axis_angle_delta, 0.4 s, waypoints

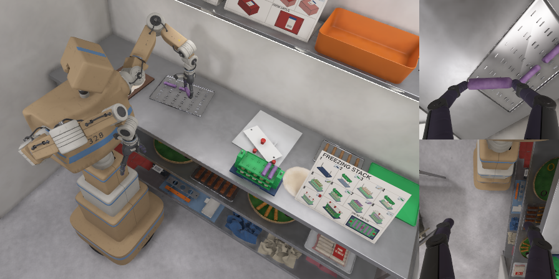R 283 -34 242, 0 0 -100, 0 100 0, 126, tips 0 -74 146, 0 74 147. L 165 574 145, 0 0 -100, -80 60 0, 78, tips 0 49 146, 0 -46 147. Base. Camera 898 -582 1414, -27 57 -78, 85 53 9

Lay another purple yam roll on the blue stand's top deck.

right position: 0.0 0.0 0.0
left position: 8.3 -3.5 1.7; rotation: -0.01 0.00 -1.00 29.1; gripper: 6.2; thumb: 0.0 -0.6 0.0; index: 0.0 0.8 0.0
base: 0.0 0.0 0.0
